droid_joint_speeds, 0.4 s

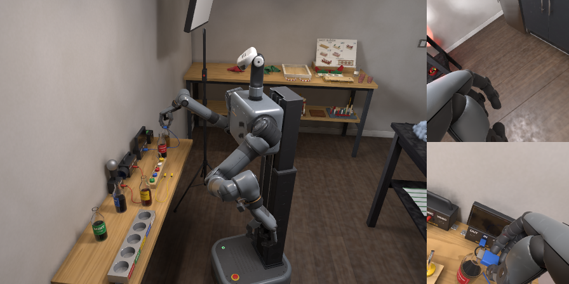R joints -14 28 30 131 33 -88 27, 422 -479 216, 11 18 -98, 86 -50 1, 11, tips 17 33 123, 25 63 124, 6 58 124, -13 42 57. L joints 47 0 74 114 -70 -104 61, 259 581 250, 26 3 -96, 85 -49 21, 10, tips 17 -28 108, 26 -65 109, 6 -44 75, -13 -41 67. Torso joints 717. Base. Camera 631 1294 1084, -24 -84 -49, -96 28 1

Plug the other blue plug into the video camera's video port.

[0.31, 0.05, -0.17, -0.29, -0.43, -0.06, 0.52, 1.00, 0.000, 0.000, 0.000, 0.000, 0.000, 0.000, 0.000, 0.000, 0.000, 0.000, 0.000, 0.000, 0.00, 0.00, 0.00, 0.00, 0.00, 0.00, 0.00, 0.90, 0.000, 0.000, 0.000, 0.000, 0.000, 0.000, 0.000, 0.000, 0.000, 0.000, 0.000, 0.000, 0.000, 0.000, 0.000, 0.000]
